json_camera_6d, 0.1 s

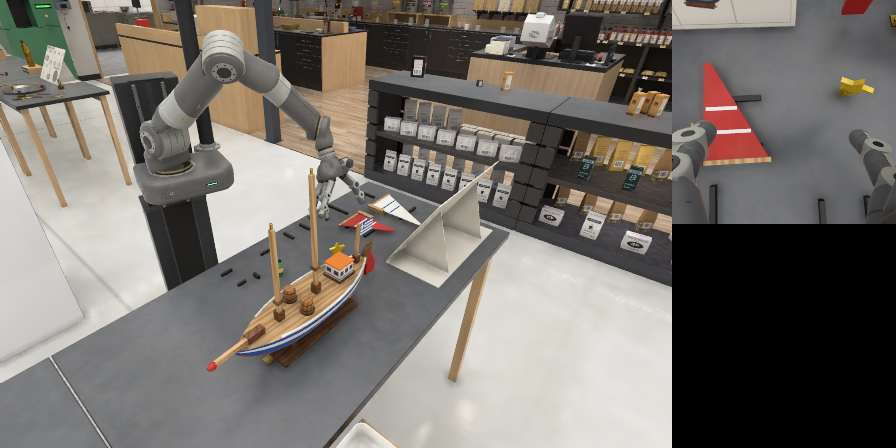R 28 -61 1337, 31 93 18, -72 36 -59, 142, tips 0 -84 176, 30 124 157, 0 81 178, -30 124 157. Base. Camera 776, 1 -85 -53
{"arm": {"position": [0.028, -0.061, 1.337], "rotation": [0.618, -0.054, -0.784, -0.722, 0.356, -0.593], "gripper": 0.142, "thumb": [0.000, -0.084, 0.176], "index": [0.030, 0.124, 0.157], "middle": [0.000, 0.081, 0.178], "ring": [-0.030, 0.124, 0.157]}, "base": [0.000, 0.000, 0.000]}

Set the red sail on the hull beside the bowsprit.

{"arm": {"position": [0.042, -0.069, 1.383], "rotation": [0.646, 0.044, -0.762, -0.722, 0.360, -0.591], "gripper": 0.142, "thumb": [0.000, -0.084, 0.176], "index": [0.030, 0.124, 0.157], "middle": [0.000, 0.081, 0.178], "ring": [-0.030, 0.124, 0.157]}, "base": [0.000, 0.000, 0.000]}
